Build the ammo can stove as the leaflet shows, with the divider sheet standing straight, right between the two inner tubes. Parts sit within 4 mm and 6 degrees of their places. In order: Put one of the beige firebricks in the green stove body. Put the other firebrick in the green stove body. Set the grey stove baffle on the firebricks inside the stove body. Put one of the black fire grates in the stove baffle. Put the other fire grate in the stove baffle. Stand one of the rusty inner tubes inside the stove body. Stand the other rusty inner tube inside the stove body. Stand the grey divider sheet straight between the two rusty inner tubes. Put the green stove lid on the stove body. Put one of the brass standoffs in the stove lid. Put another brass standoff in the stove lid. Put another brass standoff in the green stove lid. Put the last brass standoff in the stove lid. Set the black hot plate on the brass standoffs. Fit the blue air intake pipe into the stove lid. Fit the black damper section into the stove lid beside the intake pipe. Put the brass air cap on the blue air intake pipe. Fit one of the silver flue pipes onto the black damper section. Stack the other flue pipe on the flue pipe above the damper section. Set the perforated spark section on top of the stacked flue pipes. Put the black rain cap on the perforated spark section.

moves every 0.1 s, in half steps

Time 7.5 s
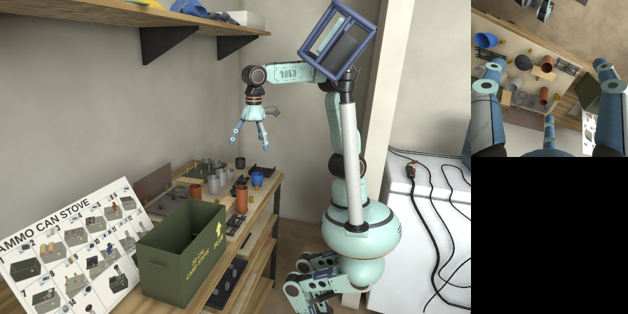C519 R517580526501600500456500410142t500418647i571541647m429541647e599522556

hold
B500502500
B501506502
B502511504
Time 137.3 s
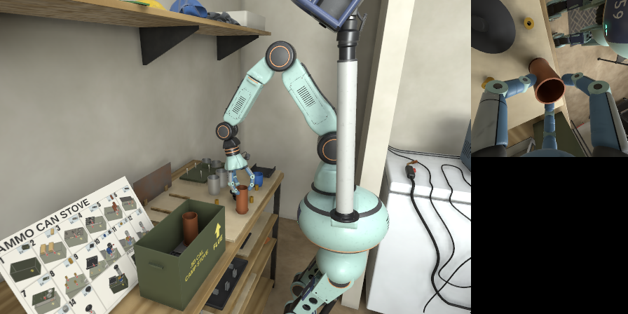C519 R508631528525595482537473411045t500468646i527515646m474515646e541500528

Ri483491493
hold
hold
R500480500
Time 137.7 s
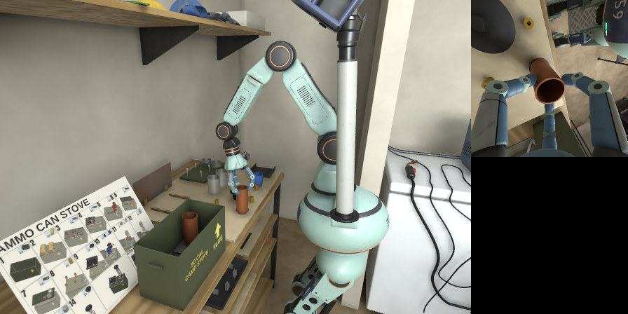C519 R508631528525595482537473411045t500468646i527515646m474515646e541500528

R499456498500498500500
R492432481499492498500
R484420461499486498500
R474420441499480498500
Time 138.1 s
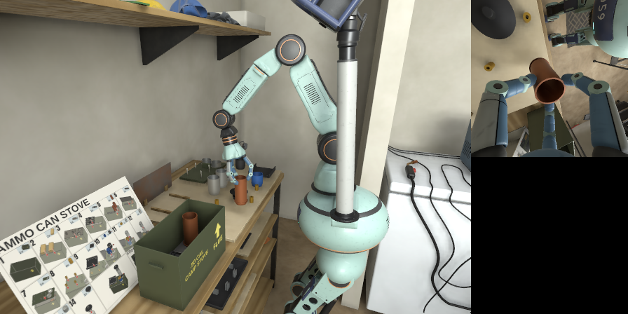C519 R505616523527595484544473414045t500468646i527515646m474514646e549495524

R467426426499474498500
R465438419499470496500
R463442413499468496500i483492493m517492493
R463446411499468496500
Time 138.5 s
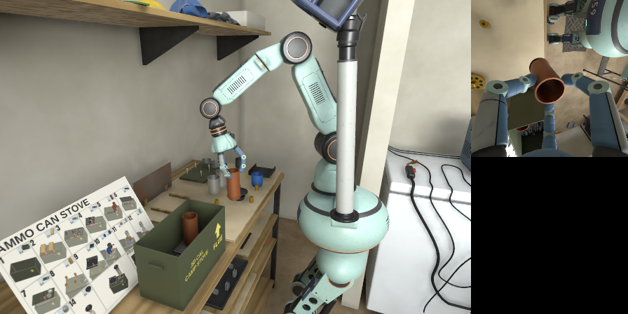C519 R497602505532594491562472426045t500468646i527515646m474515646e550494516

R462448409499468498500
R462450407499466498500
R462450407499466498500
R462452407499468496500
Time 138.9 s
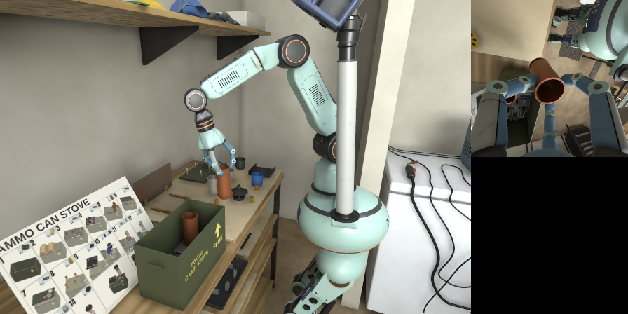C519 R489591485534594500578472444045t500468646i527515646m474515646e545497508

R462452407499466496500
R462458407501466498500
R461464405501466498500
R462482409499468498500
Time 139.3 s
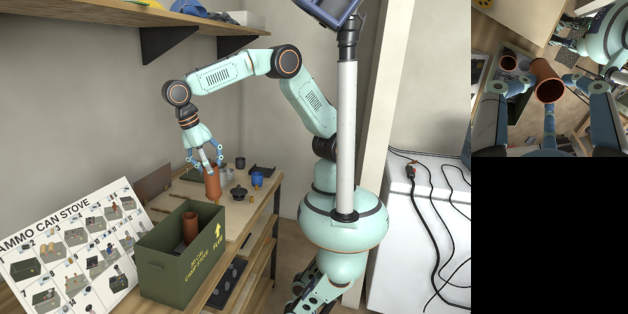C519 R480583465535593511589470466045t500468646i527515646m474515646e537504496

R465500419500470500500
R478518446500480500500
R491528476500492500500
R498520494500498500500
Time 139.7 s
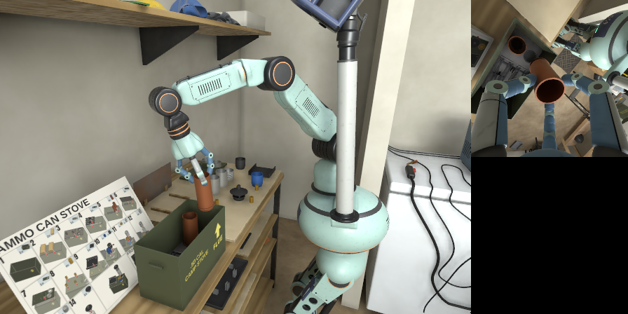C519 R476587455534593515593470477045t500468646i527515646m474515646e530513487

hold
hold
Ri483493494m518493493
hold
hold
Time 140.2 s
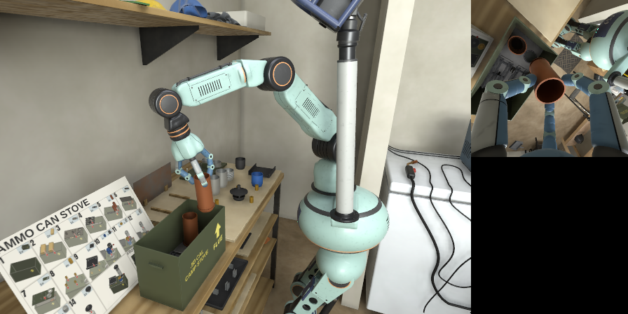C519 R476587455534593515593470478045t500469646i527515646m475515646e530513486

hold
R500516500498500501500
R500536500
R500552500
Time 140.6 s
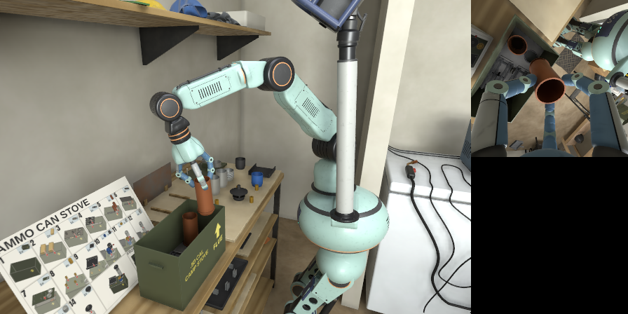C519 R476591455534593515593470478045t500469646i527515646m475515646e530513486

R500560500
R502564499
R502564499
R499566498
